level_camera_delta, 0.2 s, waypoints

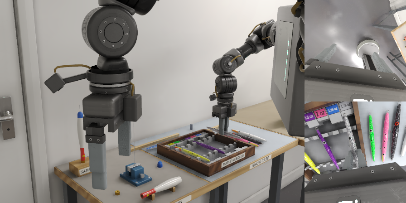R 307 497 1367, 0 100 0, 76 0 65, 15. L -63 234 496, 0 100 0, 22 0 98, 110. Camera 571, 0 26 97, 100 0 0

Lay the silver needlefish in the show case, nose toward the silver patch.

R497510498500498500486 L501500500500499500500
